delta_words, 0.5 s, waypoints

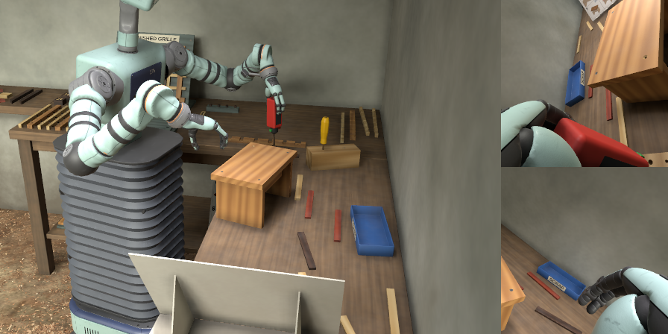R -97 560 1379, 15 93 34, 99 -16 0, 53, tips 13 7 105, 18 72 106, 4 72 105. L 100 656 1963, 9 99 5, -46 0 89, 36, tips 22 -14 105, 16 -64 106, 3 -61 105. Base. Camera 893, 1 41 91, 100 -2 0

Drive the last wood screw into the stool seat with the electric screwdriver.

R right 0 open 1t500500500m500501500 L left 2 down 8 close 16t498487498i501510498m500503499 B500500500
